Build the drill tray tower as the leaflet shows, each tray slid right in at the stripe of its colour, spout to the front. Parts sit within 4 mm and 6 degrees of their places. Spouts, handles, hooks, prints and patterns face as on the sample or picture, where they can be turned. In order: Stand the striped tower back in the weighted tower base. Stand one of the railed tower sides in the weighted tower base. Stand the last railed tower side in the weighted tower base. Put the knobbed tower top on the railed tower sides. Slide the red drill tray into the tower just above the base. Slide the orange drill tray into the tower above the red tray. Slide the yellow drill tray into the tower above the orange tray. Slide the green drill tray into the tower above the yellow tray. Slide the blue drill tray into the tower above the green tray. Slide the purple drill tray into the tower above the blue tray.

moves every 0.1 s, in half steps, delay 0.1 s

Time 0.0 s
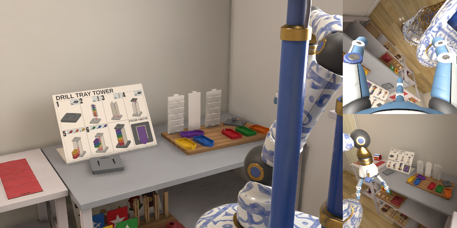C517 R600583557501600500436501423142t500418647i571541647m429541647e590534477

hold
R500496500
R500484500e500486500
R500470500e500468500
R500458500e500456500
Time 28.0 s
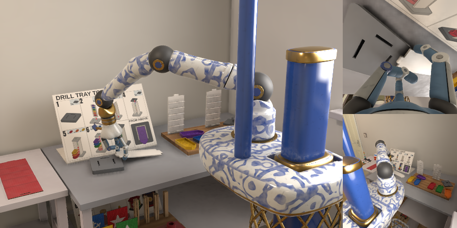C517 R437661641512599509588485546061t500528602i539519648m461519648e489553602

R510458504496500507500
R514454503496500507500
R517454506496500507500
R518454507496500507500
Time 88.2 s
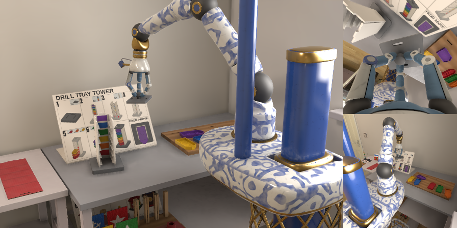C517 R455602654493599491580511559018t500484645i515509645m485509645e522514614

R414504425497462506500
R416506426497462506500
R417506427499462507500
R427504435499468507500
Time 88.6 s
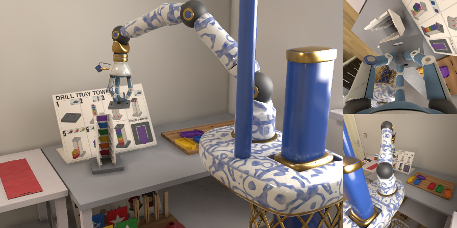C517 R438603638493599487560514579018t500484645i515509645m485509645e512521612

R444502449499474504500
R468502470499484504500
hold
hold
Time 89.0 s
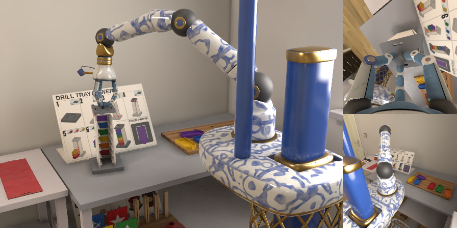C517 R427604629493599485546516587018t500484645i515509645m485509645e508526611

hold
R499510501503502500500
R499520501506502497500i467479472m533478472
R500520500
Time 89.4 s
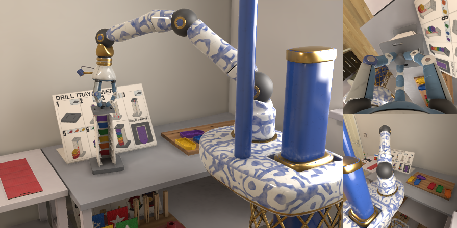C517 R427605629492599487547516587018t500484645i515509645m485509645e507526610

R500512500
hold
hold
R500500500
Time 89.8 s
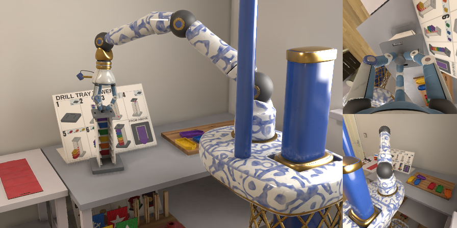C517 R427607629493599488547514587018t500484645i515509645m485509645e506527610

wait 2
R500502500
R500506500
R500510500
R500512500
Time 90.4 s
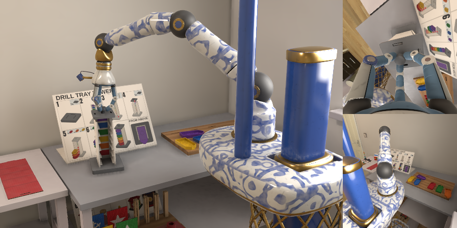C517 R427609629493599488547514587018t500484645i515509645m485509645e506527610

hold
hold
hold
R500506500
R500512500
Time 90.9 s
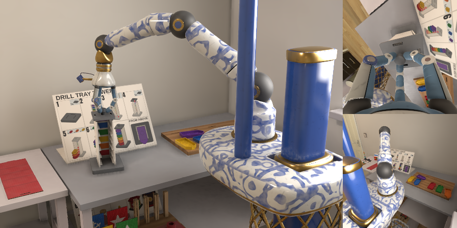C517 R427609629493599488547514587018t500484645i515509645m485509645e506527610

R500516500
R500518500499500499500
R500518500
R500522500
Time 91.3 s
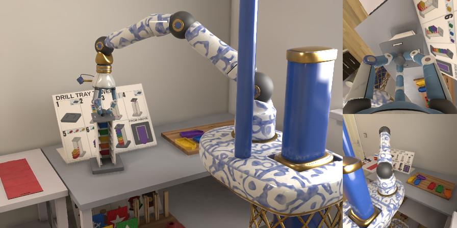C517 R427611629493599487547514587018t500483645i515509645m485509645e505528611

R500522500i467481473m534480472
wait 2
R500514500t500515492i481489489m519489489
R500506500t500499500i500499500m500499500
R500502500i501500500m499500500
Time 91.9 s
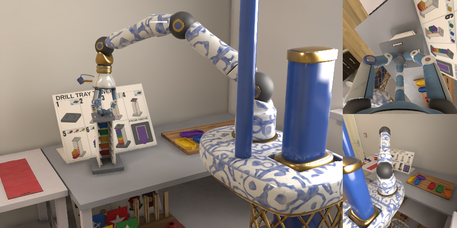C517 R427611629493599487547515587019t500482645i515509645m485509645e506528611

R500500500499498499500t500499500i501501500m499501500
Rt500499500i501501500m499501500
Rt500498500i501501500m499501500
Rt500493500i506504500m494504500
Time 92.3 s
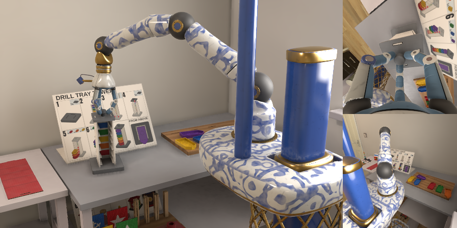C517 R427611629494599487546515587024t500480646i517510645m483510645e505528611

Rt500493501i507505501m493504501
Ri505503501m495503501
hold
R500494500t500499500
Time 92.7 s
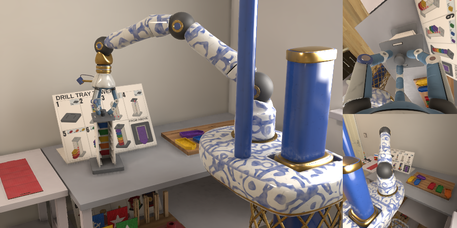C517 R427611629494599487546515587038t500473647i523514646m477513646e505528611

R500474500
R504452501500502500500
R523448511500512497500
R542458526497522494500
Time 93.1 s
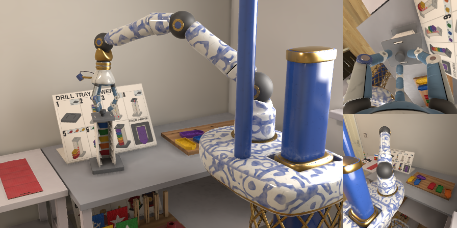C517 R427606629494599487547515587039t500472647i524514646m477513646e506527610

R562480537496530493500
R573502546497536491500m499501500
R578514547496540490500e541472516
R578516547496540490500
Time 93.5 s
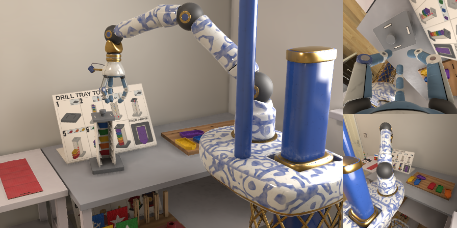C517 R441602637496599486567513573039t500472647i524514646m476514646e516518612

R578518550496538490500
R579520549496538490500
R579522551497538489500
R580526553497538489500
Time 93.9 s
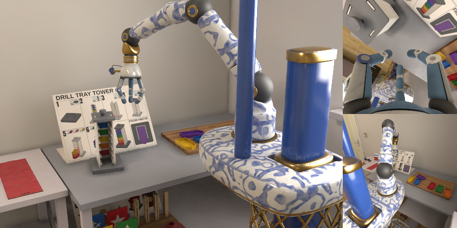C517 R457606648498599483586511551040t500472647i524514646m476514646e522515615

R580528553497538489500
R582530554497538489500
R582532554499538490500
R580536556500538489500
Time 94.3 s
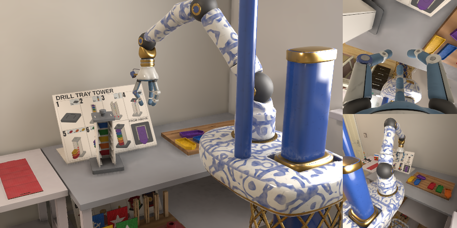C517 R474612659500598482597504525040t500472647i524514646m476514646e526514619

R582538557500538489500
R582540557499538487500
R583542558500540489500
R583542558500538489500
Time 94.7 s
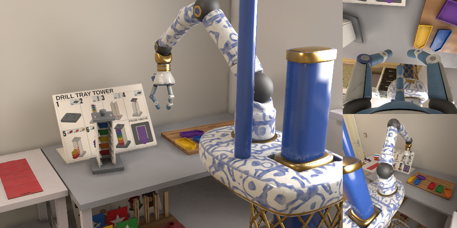C517 R492620671503598480600496497040t500472647i524514646m476514646e528517625

R583542558500538489500
R580542558500538489500
R580542558500538489500
R583542558501538487500
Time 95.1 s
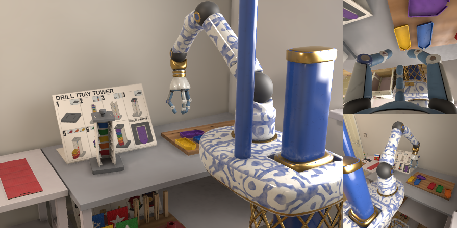C517 R507628681505598479596490473040t500472647i524514646m476514646e529521632

R583542558501538487500
R583542558501538487500
R583542558501538487500
R582542557501538487500
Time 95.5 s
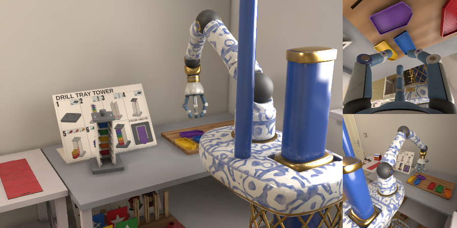C517 R526638695507597477581481445040t500472647i524514646m476514646e532532644

R580542558503536489500
R580542558503536489500
R583542558503538486500
R582542557503538486500
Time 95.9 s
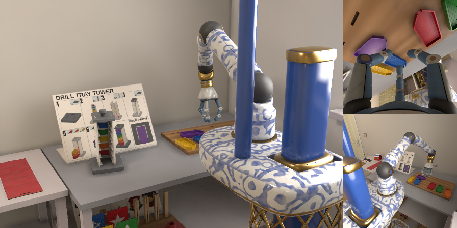C517 R544647707509596475561475425040t500472647i524514646m476514646e537545655

R572538550503532489500
R561530541503526492500
R534516526503516494500
R513506510
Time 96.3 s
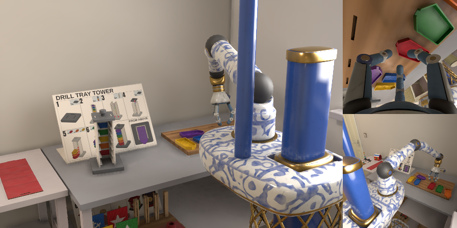C517 R558654717511596474541472413040t500472647i524514646m476514646e543556662

R500500500
hold
Rt500509500i511506500m490505500
Rt500518498i514508501m486508501
